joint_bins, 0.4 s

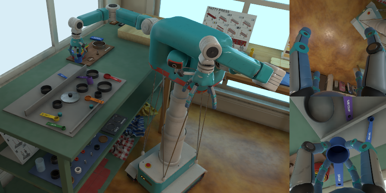R joints 10 91 -12 94 91 -87 58, 363 -588 129, 1 0 -100, 63 -78 0, 44, tips 0 -28 123, 28 0 123, 0 29 122, -29 0 122. L joints 88 80 -54 98 -72 112 -47, 422 370 367, 1 0 -100, 1 -100 0, 126, tips 0 73 123, 73 0 123, 0 -73 123, -73 0 123. Torso joints 477. Base. Camera 1219 820 987, -60 -55 -58, -71 70 7

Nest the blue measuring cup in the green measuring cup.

44 159 174 100 166 160 169 59 128 128 128 128 128 128 128 128 128 128 128 128 130 127 128 126 129 130 128 255 128 128 128 128 128 128 128 128 128 128 128 128 124 128 128 128
